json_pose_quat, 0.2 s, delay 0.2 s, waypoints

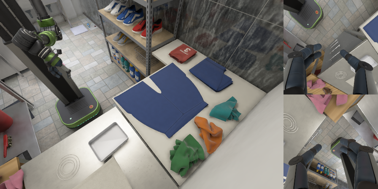R 655 -285 1143, 0 0 -100, -67 -75 0, 47, tips 0 -33 145, 12 32 147, -12 32 147. L 501 117 1140, 0 0 -100, 76 65 0, 48, tips 0 33 146, 12 -32 146, -12 -32 146. Base. Camera 1220 171 1710, -47 33 -82, 60 80 -2
{"right": {"position": [0.655, -0.285, 1.143], "rotation": [0.002, 0.934, -0.357, -0.002], "gripper": 0.047, "thumb": [0.000, -0.033, 0.145], "index": [0.012, 0.032, 0.147], "middle": [-0.012, 0.032, 0.147]}, "left": {"position": [0.501, 0.117, 1.140], "rotation": [0.000, -0.421, -0.907, -0.002], "gripper": 0.048, "thumb": [0.000, 0.033, 0.146], "index": [0.012, -0.032, 0.146], "middle": [-0.012, -0.032, 0.146]}, "base": [0.000, 0.000, 0.000]}

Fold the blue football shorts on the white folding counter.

{"right": {"position": [0.699, -0.295, 1.173], "rotation": [-0.002, 0.910, -0.415, 0.003], "gripper": 0.048, "index": [0.012, 0.033, 0.147], "middle": [-0.012, 0.033, 0.147]}, "left": {"position": [0.510, 0.094, 1.172], "rotation": [0.001, -0.491, -0.871, -0.002], "thumb": [0.000, 0.033, 0.145], "index": [0.012, -0.031, 0.146], "middle": [-0.012, -0.031, 0.146]}}
